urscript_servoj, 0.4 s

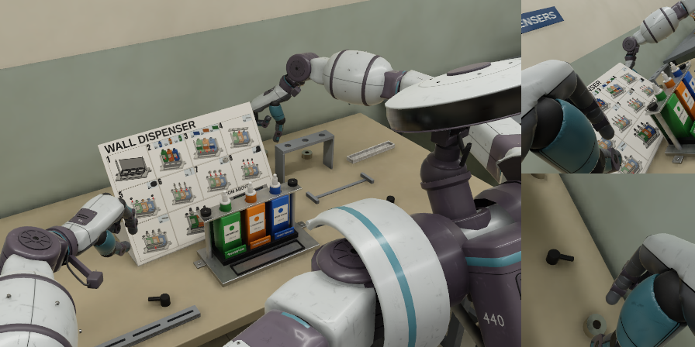R joints 123 25 -88 56 101 -56 -20, 993 -86 880, -3 0 -100, 67 74 -2, 26, tips 21 26 153, 22 90 155, 8 54 93. L joints 120 116 -86 125 154 -38 -69, 505 451 1013, 42 -41 -81, -58 57 -58, 4, tips 21 -41 153, 24 -76 155, 8 -54 93. Torso joints 315. Base. Camera -383 575 1671, 77 -36 -52, -43 -90 -2
servoj([2.1381, 0.4400, -1.5372, 0.9833, 1.7575, -0.9786, -0.3480]) # right
rq_move(199) # right
set_thumb([0.021, 0.026, 0.153]) # right
set_index([0.022, 0.090, 0.155]) # right
set_middle([0.008, 0.054, 0.093]) # right
servoj([2.0985, 2.0180, -1.5085, 2.1798, 2.6927, -0.6657, -1.2080]) # left
rq_move(246) # left
set_thumb([0.021, -0.041, 0.153]) # left
set_index([0.024, -0.076, 0.155]) # left
set_middle([0.008, -0.054, 0.093]) # left
set_torso([0.315])
set_base([0.000, 0.000, 0.0000])

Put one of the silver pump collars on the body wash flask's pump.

servoj([2.0899, 0.3881, -1.5235, 0.8708, 1.7764, -0.9563, -0.4494]) # right
set_index([0.021, 0.090, 0.155]) # right
set_middle([0.009, 0.054, 0.092]) # right
servoj([2.1002, 2.0177, -1.5113, 2.1792, 2.6949, -0.6660, -1.2105]) # left
set_index([0.023, -0.076, 0.155]) # left
set_base([0.000, 0.000, -0.0001])
